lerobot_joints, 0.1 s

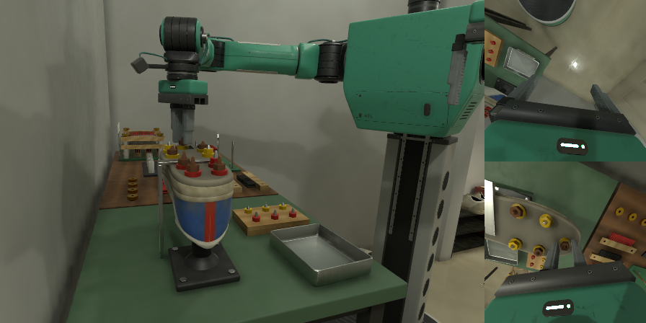R joints 92 45 -93 92 -89 88 42, 641 -257 193, 1 0 -100, 9 -100 0, 25. L joints 115 57 -103 121 106 -90 63, 474 252 296, -1 0 -100, 0 100 0, 110. Torso joints 642. Camera 1001 299 286, -68 -70 -21, -72 69 4
{"right_j1.pos": 92.4, "right_j2.pos": 44.6, "right_j3.pos": -93.3, "right_j4.pos": 91.9, "right_j5.pos": -88.7, "right_j6.pos": 87.6, "right_j7.pos": 42.0, "right_grip.pos": 23, "left_j1.pos": 115.2, "left_j2.pos": 56.5, "left_j3.pos": -102.8, "left_j4.pos": 121.3, "left_j5.pos": 106.2, "left_j6.pos": -90.3, "left_j7.pos": 63.2, "left_grip.pos": 100, "t1.pos": 642.5}

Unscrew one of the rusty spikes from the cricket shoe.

{"right_j1.pos": 92.1, "right_j2.pos": 44.4, "right_j3.pos": -93.0, "right_j4.pos": 91.6, "right_j5.pos": -88.9, "right_j6.pos": 88.0, "right_j7.pos": 72.1, "right_grip.pos": 23, "left_j1.pos": 115.2, "left_j2.pos": 56.6, "left_j3.pos": -102.8, "left_j4.pos": 121.3, "left_j5.pos": 106.1, "left_j6.pos": -90.3, "left_j7.pos": 63.2, "left_grip.pos": 100, "t1.pos": 642.7}
